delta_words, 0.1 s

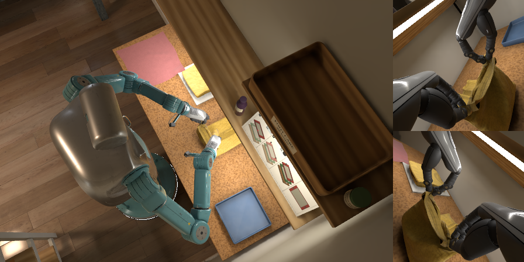R 72 1531 415, 7 99 12, 49 -14 86, 0, tips 16 43 122, 19 58 125, 4 58 125. L 11 1533 535, 14 99 -1, -99 14 8, 0, tips 15 -43 122, 19 -58 125, 4 -55 124. Base. Camera 1698, -1 95 30, 100 1 0

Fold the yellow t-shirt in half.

R up 1 close 1t503521490i501482492m501492496 L up 1t503478489i500519492m501506497
